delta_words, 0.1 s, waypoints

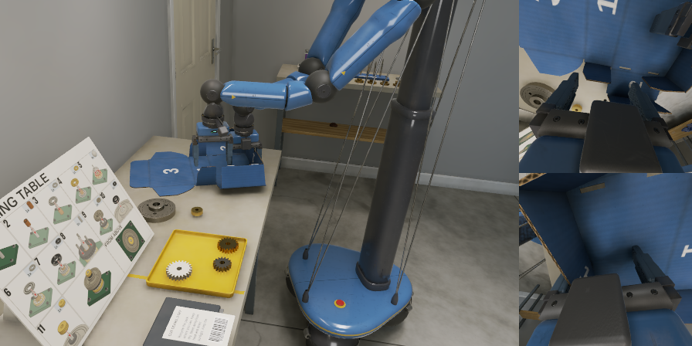R -15 649 1333, 5 100 1, -97 5 -25, 94. L -115 575 1198, 0 100 0, 97 0 25, 94. Base. Camera 666, 3 45 89, 100 -6 0

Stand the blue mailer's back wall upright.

R right 6 down 18 away 4 tipaway 1 ccw 1 tipright 4 open 1 L left 10 down 22 near 3 tipaway 0 B500501500
